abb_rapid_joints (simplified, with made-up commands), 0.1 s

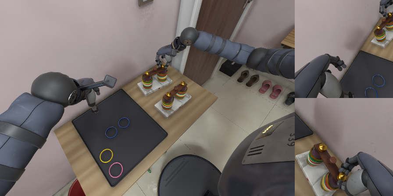R joints 42 39 -42 96 42 -69 22, 606 -214 132, 0 0 -100, 96 27 0, 17, tips 14 30 124, 24 62 125, 6 62 125, -10 41 57, -22 41 52. L joints 92 59 -93 114 70 -57 36, 540 199 252, 0 0 -100, -90 43 0, 64, tips 15 -7 124, 24 -86 126, 6 -86 126, -10 -40 66, -21 -38 59. Torso joints 751. Base. Camera 209 222 645, 45 -35 -82, -65 -76 -3
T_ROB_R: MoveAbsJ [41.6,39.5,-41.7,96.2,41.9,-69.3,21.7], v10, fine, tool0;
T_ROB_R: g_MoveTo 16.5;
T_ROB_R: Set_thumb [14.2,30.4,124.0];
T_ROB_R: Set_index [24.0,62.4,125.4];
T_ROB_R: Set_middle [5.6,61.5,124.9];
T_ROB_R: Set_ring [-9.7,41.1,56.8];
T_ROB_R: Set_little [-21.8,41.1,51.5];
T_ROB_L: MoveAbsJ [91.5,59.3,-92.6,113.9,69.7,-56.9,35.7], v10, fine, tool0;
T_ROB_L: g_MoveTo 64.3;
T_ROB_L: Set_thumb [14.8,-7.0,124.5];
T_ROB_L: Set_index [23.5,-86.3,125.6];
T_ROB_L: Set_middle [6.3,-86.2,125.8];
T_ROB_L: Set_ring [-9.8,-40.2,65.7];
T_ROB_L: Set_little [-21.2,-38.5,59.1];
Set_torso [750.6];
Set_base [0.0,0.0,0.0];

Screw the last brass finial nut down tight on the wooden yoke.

T_ROB_R: MoveAbsJ [40.7,33.9,-41.6,98.4,24.2,-82.3,47.1], v300, fine, tool0;
T_ROB_R: g_MoveTo 2.1;
T_ROB_R: Set_thumb [16.5,43.1,120.1];
T_ROB_R: Set_index [23.0,55.1,123.1];
T_ROB_R: Set_middle [6.0,56.4,122.7];
T_ROB_R: Set_ring [-9.8,41.7,56.2];
T_ROB_R: Set_little [-21.8,42.1,50.6];
T_ROB_L: g_MoveTo 64.2;
T_ROB_L: Set_thumb [14.4,-7.3,124.5];
T_ROB_L: Set_index [23.5,-86.5,125.6];
T_ROB_L: Set_middle [6.3,-86.4,125.8];
T_ROB_L: Set_ring [-10.2,-40.2,65.3];
T_ROB_L: Set_little [-20.4,-38.6,58.3];
Set_base [-0.1,0.0,0.0];
